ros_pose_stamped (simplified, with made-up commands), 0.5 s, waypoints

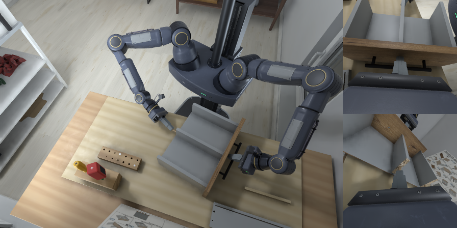R 459 46 64, 14 96 -23, 71 6 70, 0. L 429 366 113, 6 -69 -72, -100 -10 0, 0. Base. Camera 813 342 988, -39 -32 -86, -61 79 -2
right_pose: {position: {x: 0.4587, y: 0.0456, z: 0.0644}, orientation: {x: -0.346, y: -0.703, z: -0.592, w: 0.189}}
right_gripper: {position: 0.0000}
left_pose: {position: {x: 0.4286, y: 0.3661, z: 0.1128}, orientation: {x: 0.689, y: -0.623, z: 0.274, w: 0.251}}
left_gripper: {position: 0.0000}
base: {forward: 0.0000, left: 0.0000, turn_left: 0.000}

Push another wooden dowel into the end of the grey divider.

right_pose: {position: {x: 0.4562, y: 0.0619, z: 0.0655}, orientation: {x: -0.345, y: -0.703, z: -0.593, w: 0.190}}
right_gripper: {position: 0.0002}
left_pose: {position: {x: 0.4291, y: 0.3594, z: 0.1125}, orientation: {x: 0.688, y: -0.623, z: 0.275, w: 0.250}}
base: {forward: 0.0000, left: 0.0001, turn_left: 0.000}
